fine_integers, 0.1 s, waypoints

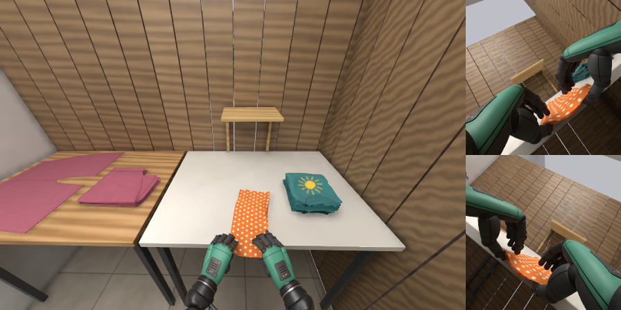R 423 -21 817, 68 41 -61, 53 30 79, 32, tips 15 21 124, 21 68 125, 4 68 125, -12 70 122, -28 90 109. L 418 63 814, 76 -22 -61, -59 17 -79, 13, tips 15 -30 124, 21 -57 126, 4 -59 126, -13 -58 122, -28 -64 109. Base. Camera 126 14 1369, 84 13 -52, 15 -99 -1
42322,-2105,81654,12431,21553,10726,3212,1509,2132,12420,2133,6848,12523,428,6842,12538,-1234,6962,12172,-2799,9027,10890,41801,6274,81356,-14541,19410,-9532,1334,1550,-2995,12450,2093,-5712,12586,431,-5946,12566,-1265,-5790,12211,-2792,-6446,10942,0,0,0

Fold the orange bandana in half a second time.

42252,-2294,81681,12686,21972,10250,2324,1513,2524,12422,2133,6316,12524,429,6190,12537,-1233,6305,12172,-2793,9043,10898,41725,6435,81266,-14856,19818,-9094,0,1453,-3636,12452,2094,-4837,12496,431,-5166,12569,-1267,-5003,12115,-2797,-5637,10944,68,40,1
